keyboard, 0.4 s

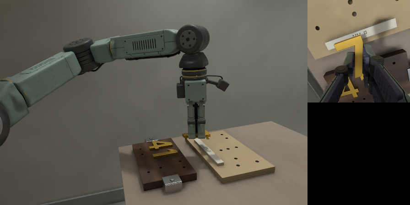R 100 238 547, 1 100 0, -12 1 -99, 12. Camera 320, -2 26 97, 100 8 0

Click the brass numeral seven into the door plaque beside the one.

> a57 f10 s55 x12
